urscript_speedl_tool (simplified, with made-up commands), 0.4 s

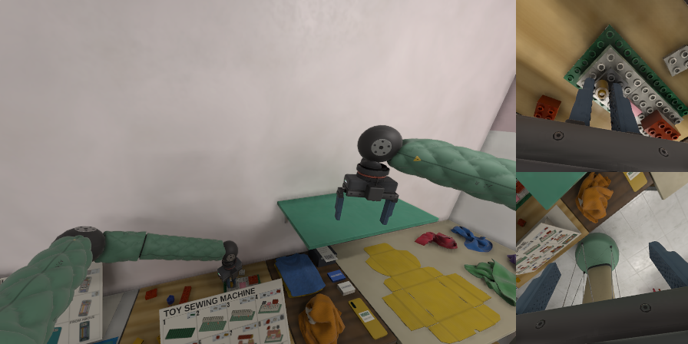R 289 293 409, 0 100 0, 99 0 -17, 110. L -135 822 604, 0 100 0, 75 0 66, 20. Base. Camera 874, 0 36 93, 100 0 0

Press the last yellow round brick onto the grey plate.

right: speedl(in_tool([0.000, 0.000, 0.000, 0.00, 0.00, 0.00]), a=5)
right: rq_move(0)
left: speedl(in_tool([0.000, -0.001, -0.031, 0.00, 0.00, 0.00]), a=5)
left: rq_move(187)
set_base([0.000, 0.000, 0.000])
